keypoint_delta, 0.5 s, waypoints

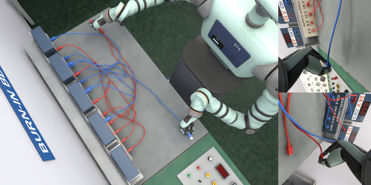R -245 998 659, -60 61 52, -67 -3 -74, 1, tips 12 29 105, 13 49 105, 6 37 55. L 251 1015 63, 35 68 -65, 91 -9 40, 4, tips 13 -27 104, 13 -50 105, 6 -37 54. Base. Camera 1094, 1 97 26, 100 -1 0

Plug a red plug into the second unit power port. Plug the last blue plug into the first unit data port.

R571447404450500422468499422t501510497i502490496m500501498 L458444480435509480440509499t501491497i501509497m500500500 B500500500
